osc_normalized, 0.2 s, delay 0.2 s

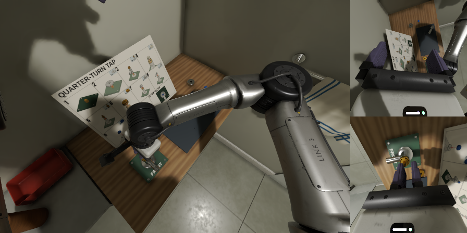R 335 99 141, -12 24 -96, 70 71 9, 16. L 530 104 518, 48 -54 -69, -87 -42 -27, 94. Base. Head -4 62. Camera 225 -5 574, 47 -4 -88, -8 -100 0

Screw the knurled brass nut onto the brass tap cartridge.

[0.198, -0.063, -0.119, -0.126, -0.094, 0.113, -0.11, 0.000, 0.000, 0.000, 0.000, 0.000, 0.000, -1.00, 0.000, 0.000, 0.000, 0.000, 0.000]
